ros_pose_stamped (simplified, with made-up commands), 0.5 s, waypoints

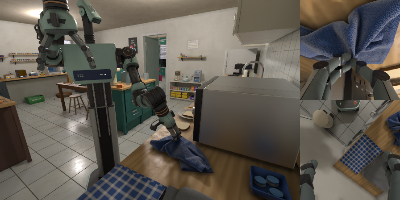R 623 13 1330, 0 0 -100, 0 100 0, 126, tips 0 -75 146, 12 74 147, -12 74 147. L 559 403 981, -8 44 -90, -99 -17 0, 0, tips 0 9 147, 12 -6 148, -12 -5 148. Camera 1132 167 1347, -94 19 -29, 21 98 -3
right_pose: {position: {x: 0.6231, y: 0.0131, z: 1.3301}, orientation: {x: 0.000, y: -1.000, z: 0.001, w: 0.001}}
right_gripper: {position: 0.1261}
right_thumb: {thumb_x: 0.0000, thumb_y: -0.0749, thumb_z: 0.1456}
right_index: {index_x: 0.0115, index_y: 0.0736, index_z: 0.1467}
right_middle: {middle_x: -0.0115, middle_y: 0.0736, middle_z: 0.1467}
left_pose: {position: {x: 0.5585, y: 0.4028, z: 0.9807}, orientation: {x: -0.745, y: 0.627, z: 0.175, w: 0.146}}
left_gripper: {position: 0.0000}
left_thumb: {thumb_x: 0.0000, thumb_y: 0.0089, thumb_z: 0.1471}
left_index: {index_x: 0.0115, index_y: -0.0060, index_z: 0.1477}
left_middle: {middle_x: -0.0115, middle_y: -0.0053, middle_z: 0.1481}

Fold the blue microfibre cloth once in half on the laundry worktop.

right_pose: {position: {x: 0.6237, y: 0.0130, z: 1.3299}, orientation: {x: 0.000, y: -1.000, z: 0.001, w: 0.001}}
left_pose: {position: {x: 0.5469, y: 0.4217, z: 0.9802}, orientation: {x: -0.719, y: 0.647, z: 0.189, w: 0.168}}
left_thumb: {thumb_x: 0.0000, thumb_y: -0.0051, thumb_z: 0.1405}
left_index: {index_x: 0.0115, index_y: 0.0039, index_z: 0.1432}
left_middle: {middle_x: -0.0115, middle_y: 0.0055, middle_z: 0.1433}
